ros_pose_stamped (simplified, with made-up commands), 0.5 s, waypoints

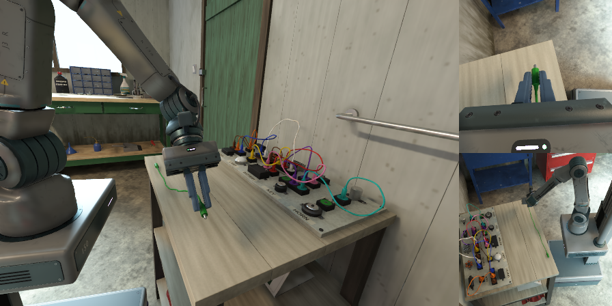R 430 -170 94, 17 -63 -76, -99 -12 -12, 12. Base. Camera 386 -521 318, 24 92 -31, 97 -23 7
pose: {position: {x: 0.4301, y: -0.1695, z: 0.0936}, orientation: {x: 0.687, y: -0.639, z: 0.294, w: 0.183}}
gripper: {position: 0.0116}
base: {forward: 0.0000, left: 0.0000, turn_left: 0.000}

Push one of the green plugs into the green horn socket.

pose: {position: {x: 0.5553, y: -0.1457, z: 0.1199}, orientation: {x: 0.575, y: -0.800, z: 0.173, w: 0.001}}
gripper: {position: 0.0003}
